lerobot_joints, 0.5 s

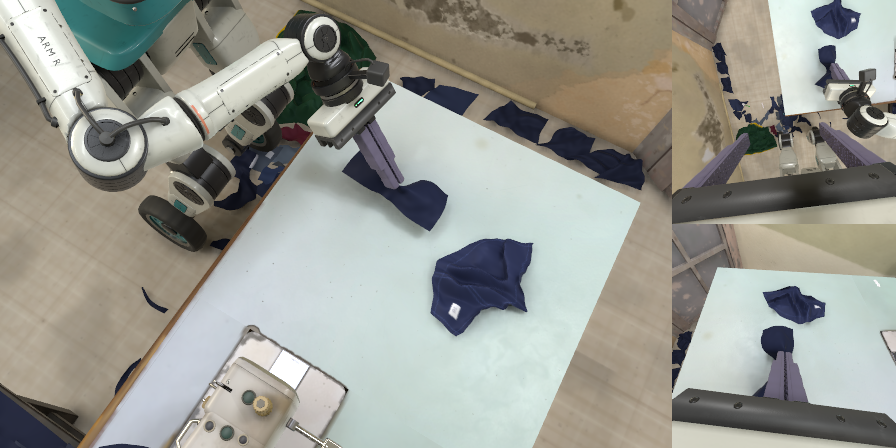R joints 68 28 -86 101 -149 84 -94, 576 -116 837, 61 -11 -78, -17 -99 0, 2. L joints 117 26 -89 89 -66 103 -114, 440 100 1111, 0 0 -100, 0 -100 0, 128. Torso joints 341. Camera 730 -543 1677, -21 34 -92, 86 52 0
{"right_j1.pos": 67.8, "right_j2.pos": 28.1, "right_j3.pos": -85.8, "right_j4.pos": 101.4, "right_j5.pos": -148.6, "right_j6.pos": 83.7, "right_j7.pos": -94.3, "right_grip.pos": 2, "left_j1.pos": 116.7, "left_j2.pos": 26.0, "left_j3.pos": -88.6, "left_j4.pos": 89.3, "left_j5.pos": -65.7, "left_j6.pos": 102.9, "left_j7.pos": -113.7, "left_grip.pos": 100, "t1.pos": 340.9}

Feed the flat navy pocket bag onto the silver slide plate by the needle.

{"right_j1.pos": 67.5, "right_j2.pos": 45.1, "right_j3.pos": -84.9, "right_j4.pos": 107.0, "right_j5.pos": -145.7, "right_j6.pos": 75.5, "right_j7.pos": -99.6, "right_grip.pos": 0, "left_j1.pos": 116.6, "left_j2.pos": 26.0, "left_j3.pos": -88.6, "left_j4.pos": 89.3, "left_j5.pos": -65.7, "left_j6.pos": 102.9, "left_j7.pos": -113.7, "left_grip.pos": 100, "t1.pos": 340.9}
